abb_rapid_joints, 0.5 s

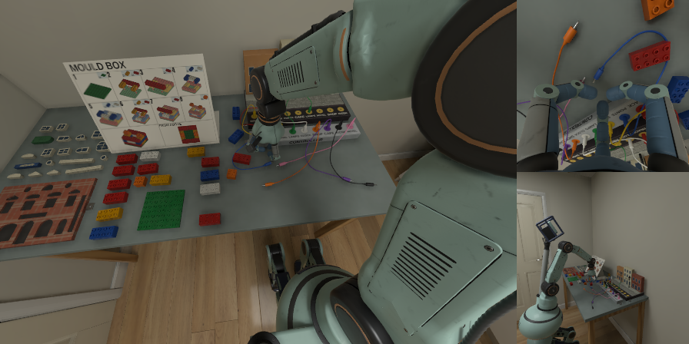R joints -18 8 108 -5 52 2, 401 129 73, 0 -1 -100, 94 33 0, 15, tips 0 -17 131, 12 7 130, -13 7 130. Torso joints 139. Base. Camera 51 202 552, 49 -6 -87, -12 -99 0
MoveAbsJ [-18.3,8.3,108.4,-5.2,52.4,1.6], vmax, fine, tool0;
g_MoveTo 14.8;
Set_thumb [0.0,-17.4,130.9];
Set_index [12.5,7.1,129.9];
Set_middle [-12.5,7.0,129.8];
Set_torso [139.4];
Set_base [0.0,0.0,0.0];

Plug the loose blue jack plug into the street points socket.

MoveAbsJ [-18.5,9.7,110.7,-5.3,49.0,1.6], vmax, fine, tool0;
g_MoveTo 23.6;
Set_thumb [0.0,-19.4,132.8];
Set_index [17.4,9.8,132.7];
Set_middle [-17.5,9.7,132.6];
Set_base [0.0,0.1,0.0];
